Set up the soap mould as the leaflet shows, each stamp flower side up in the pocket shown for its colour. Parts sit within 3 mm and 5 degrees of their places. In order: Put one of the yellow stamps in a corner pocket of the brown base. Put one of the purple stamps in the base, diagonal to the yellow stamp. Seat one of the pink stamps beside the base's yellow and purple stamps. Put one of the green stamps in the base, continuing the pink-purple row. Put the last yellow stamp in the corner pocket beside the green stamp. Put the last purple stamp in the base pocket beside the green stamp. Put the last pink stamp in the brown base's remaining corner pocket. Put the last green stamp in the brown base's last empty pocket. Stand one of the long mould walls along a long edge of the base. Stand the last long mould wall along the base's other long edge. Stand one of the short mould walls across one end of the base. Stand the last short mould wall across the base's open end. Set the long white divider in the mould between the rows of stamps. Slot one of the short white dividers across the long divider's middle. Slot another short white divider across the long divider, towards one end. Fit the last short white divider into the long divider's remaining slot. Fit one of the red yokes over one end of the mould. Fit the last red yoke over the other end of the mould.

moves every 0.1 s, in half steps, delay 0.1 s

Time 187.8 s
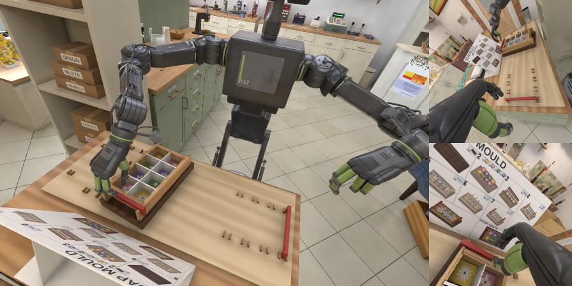C540 R443627343500600500450500413022t515528624i524565626m507565626r490540566l479539559e436569440 L597601336500600500599500517061t515491625i524416625m506416626r490460566l479461559e661582393

hold
B498501495
B493505481
R500498504 B487510462
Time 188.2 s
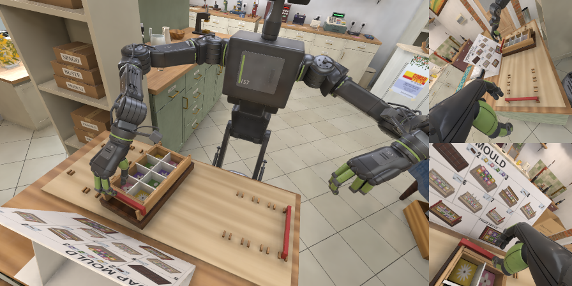C540 R441627346500600501449501414022t515528624i524565626m507565626r490540566l479539559e436568443 L595601336500600500599500515061t515491625i524416625m506416626r490460566l479461559e661582392

B483515447
B480517440
B480517439
B482515445
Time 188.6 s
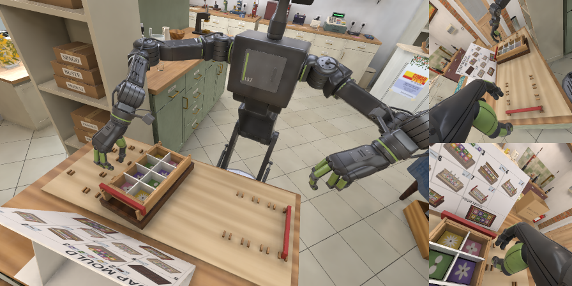C540 R431626374500600500435500424022t515528624i524565626m507565626r490540566l479539559e442568470 L580600338500600500600500498061t515491625i524416625m506416626r490460566l479461559e654582381

B486512458
B491507475
hold
hold
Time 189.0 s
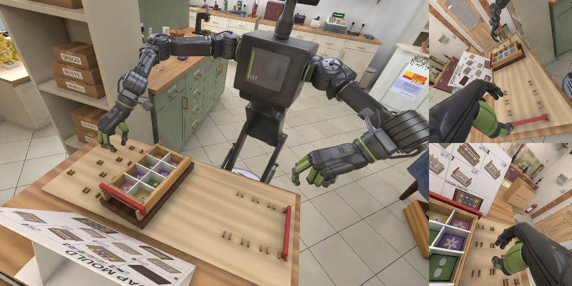C540 R427627388500600500428500430022t515528624i524565626m507565626r490540566l479539559e447569482 L573601339500600500599500489061t515491625i524416625m506416626r490460566l479461559e650582376

hold
hold
hold
hold
